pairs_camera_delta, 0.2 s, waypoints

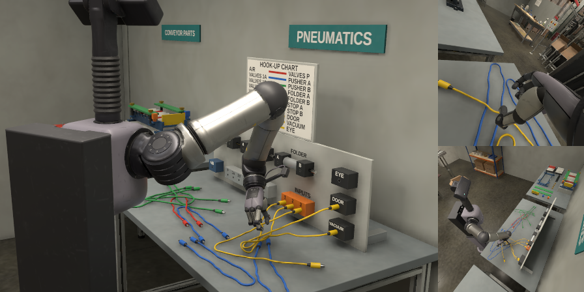R 126 226 1396, 28 95 10, -37 21 -91, 27, tips 13 11 92, 13 65 92, 5 36 62, -8 34 55. Base. Camera 1488, 1 -97 -23

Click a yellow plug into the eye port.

position x=+67 y=+8 z=+6 rotation rx=-2.5 ry=+4.2 rz=-5.1 grip=-10 thumb thumb_x=+1 thumb_y=+7 thumb_z=-1 index index_x=+1 index_y=-4 index_z=+0 middle middle_x=+0 middle_y=+0 middle_z=-1 ring ring_x=+0 ring_y=+0 ring_z=+0
